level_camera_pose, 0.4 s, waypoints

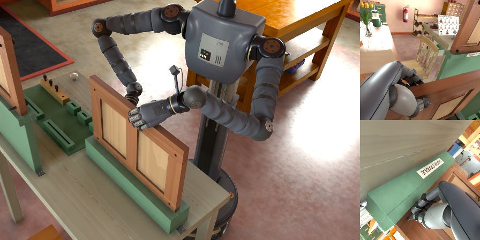R -176 1089 1180, -71 12 -70, 69 34 -64, 0, tips 15 43 124, 24 51 126, 6 50 125, -10 41 60, -21 40 54. L -66 814 968, -49 70 52, 76 6 64, 18, tips 17 -31 124, 22 -64 126, 4 -63 125, -13 -62 121, -27 -60 108. Base. Camera 1194, 6 65 76, 100 -10 0
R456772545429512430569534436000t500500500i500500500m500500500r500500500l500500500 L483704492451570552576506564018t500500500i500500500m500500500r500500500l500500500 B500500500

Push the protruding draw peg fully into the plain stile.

R455771544433533434574532441000t501511496i498494498m499495498r499501498l500501497 L483704492451570551576506564004t502468486i499519494m500508496r501504499l501501499
